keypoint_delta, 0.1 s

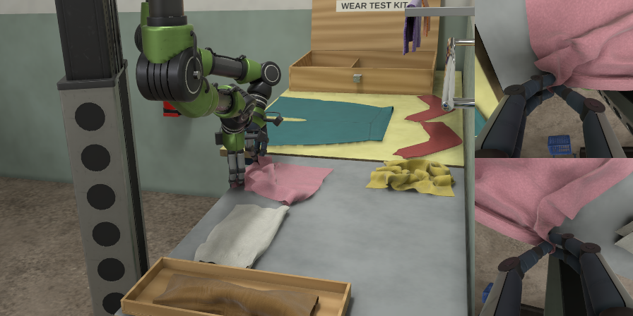R -33 573 1438, 0 100 0, 20 0 -98, 0, tips 0 -10 144, 12 2 145, -12 2 143. L 28 573 1614, 1 100 3, -49 3 -87, 0, tips 0 6 145, 12 -6 147, -12 -6 146. Base. Camera 1405, -2 34 94, 100 5 0

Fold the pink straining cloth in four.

R510503497500501500499501500t500520490i500485492m500492495 L510502498500501498500501498t500478488i500517492m500516492 B500500500
